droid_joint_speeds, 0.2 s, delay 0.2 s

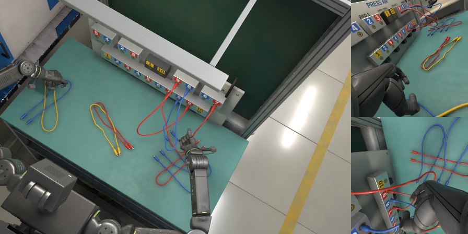R joints 98 71 -99 104 -78 37 -17, 599 -259 236, 74 67 -3, 2 -7 -100, 14, tips 14 21 90, 14 58 91, 5 37 63, -8 34 56, -18 33 50. L joints 104 76 -117 91 129 -49 -41, 503 352 117, -10 -19 -98, -74 67 -5, 14, tips 14 -21 90, 14 -58 91, 6 -37 62, -8 -34 55, -18 -33 50. Torso joints 656. Base. Camera 16 -312 1710, 38 8 -92, 49 -86 13

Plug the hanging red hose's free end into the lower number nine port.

[0.17, -0.01, -0.10, -0.01, 0.03, 0.08, -0.01, 0.83, 0.000, 0.000, 0.000, 0.000, 0.000, 0.000, 0.000, 0.000, 0.000, 0.000, 0.000, 0.000, 0.000, 0.000, 0.000, 0.01, 0.00, 0.00, 0.00, 0.00, -0.01, 0.01, 0.83, 0.000, 0.000, 0.000, 0.000, 0.000, 0.000, 0.000, 0.000, 0.000, 0.000, 0.000, 0.000, 0.000, 0.000, 0.000, -0.003, 0.000, 0.000, 0.00]
